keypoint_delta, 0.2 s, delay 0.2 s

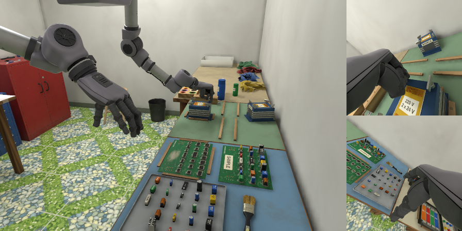R -147 248 516, 0 100 0, 96 0 -27, 96, tips 15 -12 123, 26 105 124, 5 106 125, -16 106 122, -40 102 103. L 205 443 1234, 33 94 9, -85 34 -41, 0, tips 21 -44 80, 20 -47 125, 5 -44 75, -11 -40 66, -27 -37 60. Base. Camera 1316, -1 40 92, 100 2 0

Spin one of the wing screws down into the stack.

R500500500t500500500 L479500506t500500500i500500500m500500500r500501500l500500500
